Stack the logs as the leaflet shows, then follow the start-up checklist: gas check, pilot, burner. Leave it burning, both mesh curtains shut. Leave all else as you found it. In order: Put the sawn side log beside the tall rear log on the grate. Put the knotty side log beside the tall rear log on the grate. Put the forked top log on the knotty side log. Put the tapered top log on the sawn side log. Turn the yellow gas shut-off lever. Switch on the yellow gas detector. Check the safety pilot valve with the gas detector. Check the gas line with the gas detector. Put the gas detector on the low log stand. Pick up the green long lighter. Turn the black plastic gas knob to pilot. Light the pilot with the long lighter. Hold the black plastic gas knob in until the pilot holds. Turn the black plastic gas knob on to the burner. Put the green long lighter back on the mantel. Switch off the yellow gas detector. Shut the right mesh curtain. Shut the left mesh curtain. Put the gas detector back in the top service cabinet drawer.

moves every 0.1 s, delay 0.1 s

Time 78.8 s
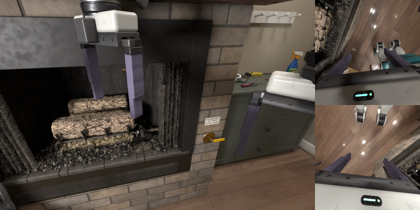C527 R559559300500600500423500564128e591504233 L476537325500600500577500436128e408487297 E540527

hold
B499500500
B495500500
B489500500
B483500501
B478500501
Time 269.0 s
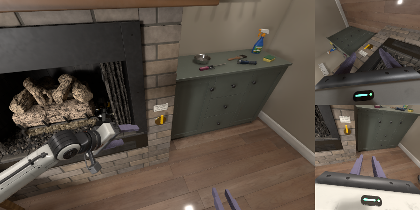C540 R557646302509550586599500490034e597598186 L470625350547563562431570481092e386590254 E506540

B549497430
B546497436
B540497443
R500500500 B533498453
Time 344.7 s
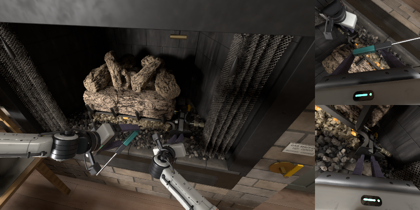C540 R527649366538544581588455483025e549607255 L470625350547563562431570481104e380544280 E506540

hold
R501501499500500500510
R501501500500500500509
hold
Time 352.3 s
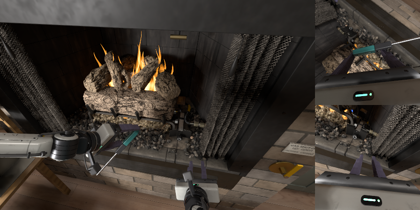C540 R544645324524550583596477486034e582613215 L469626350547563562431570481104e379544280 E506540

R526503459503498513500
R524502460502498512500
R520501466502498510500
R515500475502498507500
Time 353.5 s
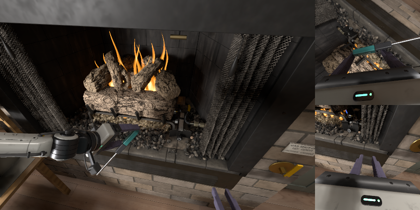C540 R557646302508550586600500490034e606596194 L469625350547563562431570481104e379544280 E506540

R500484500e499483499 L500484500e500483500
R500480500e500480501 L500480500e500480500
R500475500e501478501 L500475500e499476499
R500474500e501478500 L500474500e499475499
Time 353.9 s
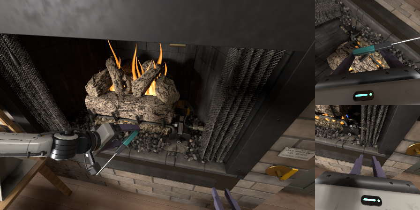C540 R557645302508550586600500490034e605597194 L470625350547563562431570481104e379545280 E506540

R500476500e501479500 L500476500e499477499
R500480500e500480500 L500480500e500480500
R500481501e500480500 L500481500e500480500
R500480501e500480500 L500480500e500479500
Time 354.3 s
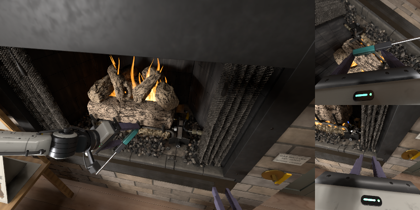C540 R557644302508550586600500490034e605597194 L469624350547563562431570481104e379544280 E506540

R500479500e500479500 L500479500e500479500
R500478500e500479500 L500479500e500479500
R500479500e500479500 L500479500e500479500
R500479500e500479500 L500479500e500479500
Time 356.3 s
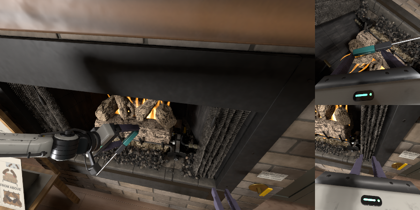C540 R557646302508550586600500490034e605596194 L469626350547563562431570481104e380544280 E506540

B483500523
R499499499 B472499539
L498498498 B463498552
R499499500 B455497562
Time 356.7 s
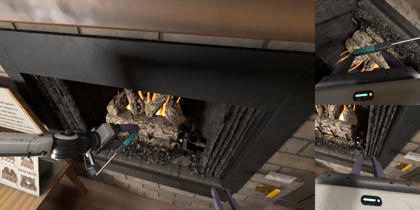C540 R557646302508550586600500490034e605596194 L469626350547563562431570481104e381544285 E506540

B451497568
L500499499 B450497570
B451497568
B455497563
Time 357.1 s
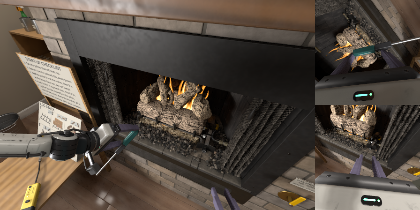C540 R557646303508550586600500490034e605597194 L469626350547563562431570481104e379544280 E506540

B461498554
B470499542
L501501501 B480499528
R501501500 B491499513
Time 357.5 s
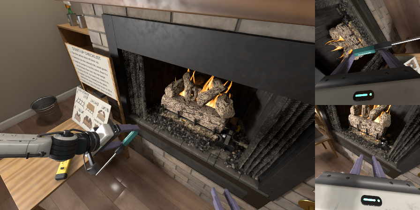C540 R557646303508550586600500490034e605597195 L469625350547563562431570482104e380545283 E506540

R502501500 L502501502 B495500498
B490501483
B480501471
L501498498 B470501459
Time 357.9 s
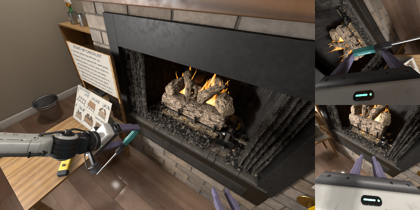C541 R557646302508550586600500490034e605596196 L470626350547563562431570481104e379544279 E506540

R501499498 B462501449
B456502440
L500499499 B451503433
B448504429
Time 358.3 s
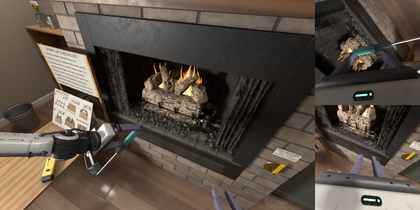C540 R557646302508550586600500491034e606596199 L470626350547563562431570481104e378545280 E506540

L500499500 B446504426
B447504426
B448503428
B451503432
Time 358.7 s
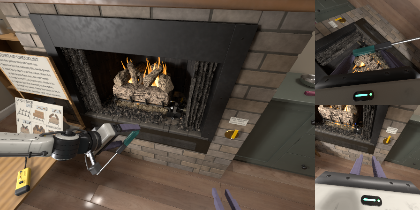C540 R557646302508550586600500491034e605596194 L470626350547563562431570481104e380545281 E506540

B456503439
B463502448
B470501458
B478501469
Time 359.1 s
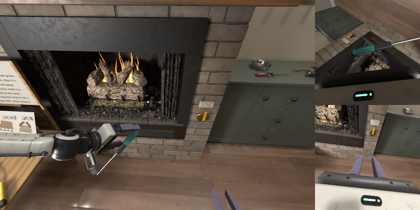C540 R557646302508550586600500491034e605596194 L470626350547563562431570481104e380545281 E506540

L499500500 B487501482
R499500501 B497500492
L498501501 B507500491
B516499480
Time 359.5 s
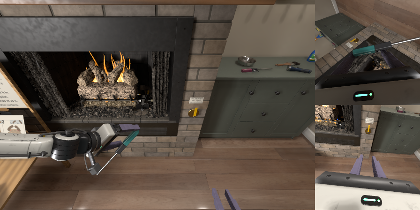C540 R557646303508550586600500490034e605596194 L470625350547563562431570481104e380545280 E506540

L501501501 B525499465
B534498453
R501501501 B541498443
L501500501 B546497435
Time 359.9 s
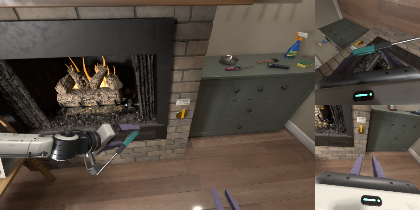C540 R557646303508550586600500490034e605596194 L470626350547563562431570481104e378545276 E506540

B550497429
L501500500 B553497427
B553497426
B551496428
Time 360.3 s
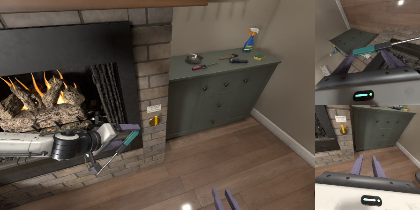C540 R557646302508550586600500491034e606596194 L470626350547563562431570481104e378544274 E506540

B548496432
B543497440
B537498449
B529499460
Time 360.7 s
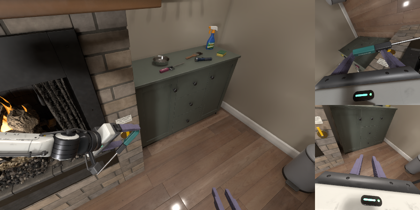C540 R557646302508550586600500491034e605596194 L470626350547563562431570481104e378544276 E506540

B520500472
L499499499 B510500485
R499499499 L498499498
hold
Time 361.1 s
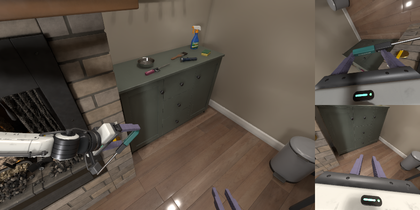C540 R557646302508550586600500491034e605596194 L470626350547563562431570481104e380544280 E506540

hold
L500500501
hold
hold
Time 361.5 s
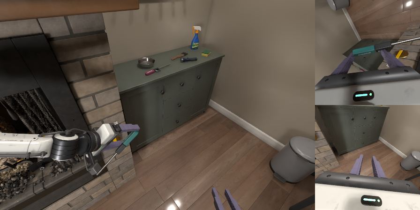C540 R557646302508550586600500490034e605596194 L469626350547563562431570481104e379545280 E506540

hold
L512501495499497502500
L526503489498493505500
L537502485498491508500
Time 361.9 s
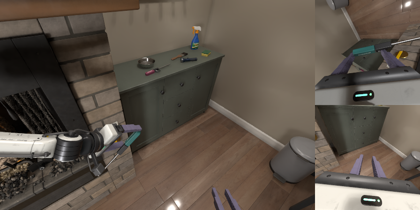C540 R557646302508550586600500490034e605596194 L473626349544564563430568478104e381545282 E506540

L542498483497490509500
L541488482496489511500
L537478483496490513500
L530468487497492514500
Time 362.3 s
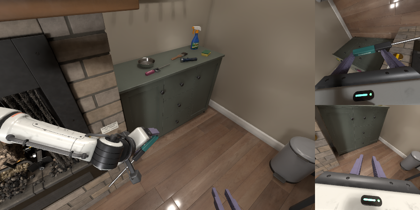C540 R557646302508550586600500490034e605596194 L491623341524573564425556464104e402546299 E506540

Re500500501 L524459491497494514500e554469518
L517453493497495513500e544463510
L511450495498497512500
L505449497499498511500
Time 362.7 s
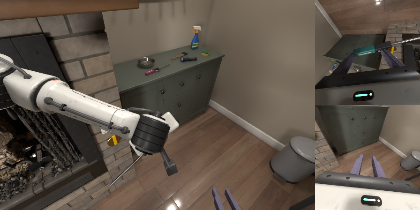C540 R557645302508550586600500490034e605596194 L500604337502578562419538455104e425533307 E506540

L502448500499499510500
L500448502499500510500
L498447503500500510500
L495447505501500509500
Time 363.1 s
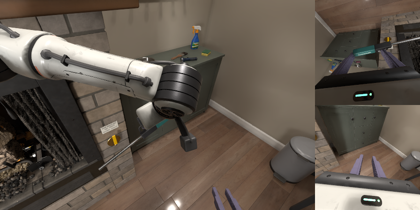C540 R557645302508550586600500490034e605596194 L501577337488578561414523454104e435515305 E506540

L493448506501501509500e505468490
L491448507502501509500e503460484
L490448508503501508500e501455478
L489448508503502508500e499461477
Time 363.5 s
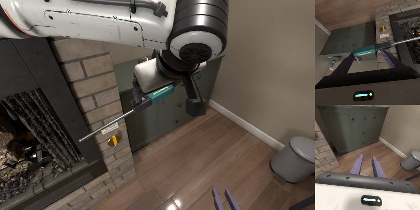C540 R557646302508550586600500490034e605596194 L497555340479574563411512456104e436500298 E506540

L487447509503502507500e497469479
L486449510504502507500e496470477
L485449511505502507500e496474478
L484449512505502507500e495481482
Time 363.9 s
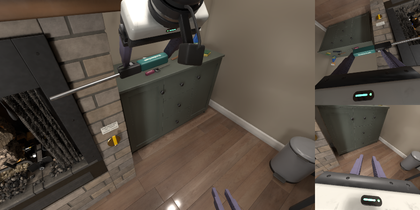C540 R557646302508550586600500490034e605596194 L492535344474569567409505459104e435489291 E506540

L483449513506502506500e494486485
L481450514507501506500e493487486
L480450515508501506500e492488487
L479451516509502506500e490490488
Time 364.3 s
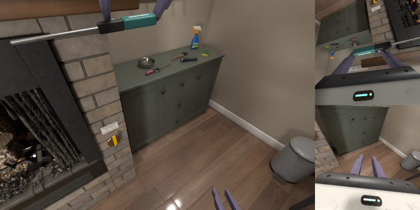C540 R557646302508550586600500490034e605596194 L484513349469560574408500461104e433482284 E506540

L478452517510502505500e489492488
L476453519512501504500
L474456521512500504500
L472466527506500502500
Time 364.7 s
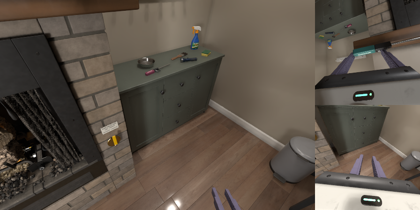C540 R557646302508550586600500490034e605596194 L474492357467546583407499463104e428478279 E506540

L471478532499500498500
L471493535492500495500
L475504533487501495500
L481513528488501496500
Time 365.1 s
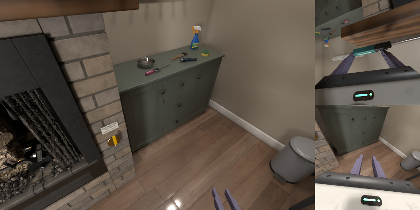C540 R557646302508550586600500490034e605596194 L461484371469552579407500463104e425480280 E506540

L487518521492500497500
L492520513496500498500e498506506
L496519507
L499516502
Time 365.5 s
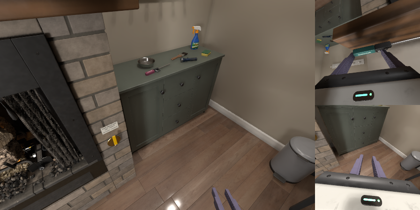C540 R557646302508550586600500490034e605596194 L456492380472562573407500464104e426484285 E506540

L500513501
L500509501
L500506500
L500504499
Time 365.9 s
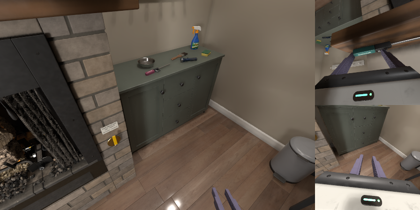C540 R557646302508550586600500490034e605596194 L456497380472561574407500464104e423486286 E506540

L500503500
hold
hold
L500500500500500500500
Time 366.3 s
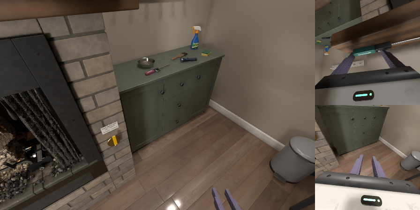C540 R557646302508550586600500490034e605596194 L456497380471561573407499464104e423486286 E506540

hold
hold
hold
L500500500500500500514
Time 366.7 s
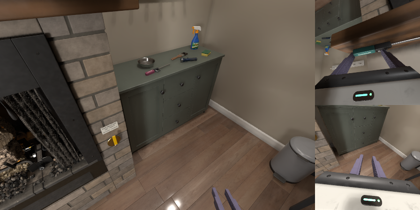C540 R557646302508550586600500490034e605596194 L456497380471561573407499464104e423486286 E506540

hold
hold
hold
hold
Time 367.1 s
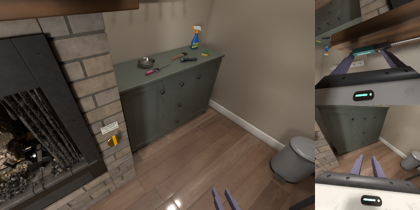C540 R557646302508550586600500490034e605596194 L456497380471562573407499464118e423486286 E506540

hold
hold
hold
hold
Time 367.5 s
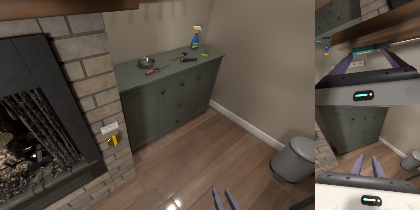C540 R557646302508550586600500490034e605596194 L456497380471561573407499464118e423486286 E506540

hold
hold
L500496500500499499500
L500490500
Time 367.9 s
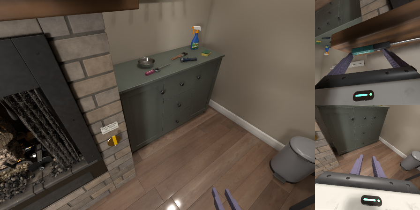C540 R557646302508550586600500490034e605596194 L456497380471562573407499464118e423486286 E506540

L502480497
L503472492501500500500
L511474482506500502500
L520481471513500505500
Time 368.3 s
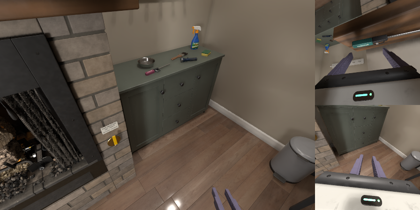C540 R557646302508550586600500490034e605596194 L457488377471561574407500463118e427484285 E506540

L524488464516501506500e485487480
L523494460515503504500
L517502461509508500500
L509509464501513495500
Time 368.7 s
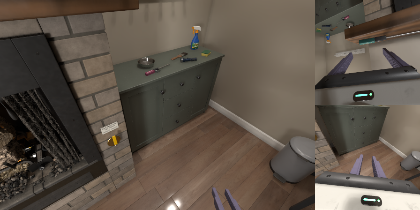C540 R557646302508550586600500490034e605596194 L467483361471540587406502467118e421479277 E506540

L503514468496515491500
L501518471494515491500
L501522474494515491500
L500526475493515490500e459524491
